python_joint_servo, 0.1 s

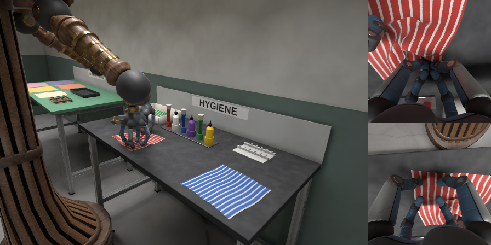R joints 81 63 -130 130 44 -81 22, 384 -273 19, 0 0 -100, 75 66 0, 56, tips 0 -37 179, 38 0 179, 0 38 179, -38 0 179. L joints 8 56 -96 89 56 -84 36, 529 -152 19, 0 0 -100, -66 75 0, 14, tips 0 17 179, 17 0 179, 0 -17 178, -16 0 179. Torso joints 463. Base. Camera -206 -1243 529, 66 67 -33, 72 -70 2
right.servo_j([1.407, 1.108, -2.277, 2.271, 0.760, -1.413, 0.386])
right.gripper.move(0.056)
right.move_thumb(0.000, -0.037, 0.179)
right.move_index(0.038, 0.000, 0.179)
right.move_middle(0.000, 0.038, 0.179)
right.move_ring(-0.038, 0.000, 0.179)
left.servo_j([0.142, 0.977, -1.677, 1.551, 0.971, -1.471, 0.623])
left.gripper.move(0.014)
left.move_thumb(0.000, 0.017, 0.179)
left.move_index(0.017, 0.000, 0.179)
left.move_middle(0.000, -0.017, 0.178)
left.move_ring(-0.016, 0.000, 0.179)
torso.move(0.463)
base.move(0.000, 0.000, 0.000)

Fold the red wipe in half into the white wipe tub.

right.servo_j([1.408, 1.107, -2.279, 2.265, 0.760, -1.406, 0.381])
right.move_thumb(0.000, -0.038, 0.179)
right.move_index(0.038, -0.001, 0.179)
right.move_middle(0.001, 0.038, 0.179)
right.move_ring(-0.037, 0.000, 0.179)
left.servo_j([0.139, 0.977, -1.674, 1.539, 0.975, -1.467, 0.614])
left.gripper.move(0.015)
left.move_middle(0.000, -0.017, 0.179)
left.move_ring(-0.017, 0.000, 0.179)
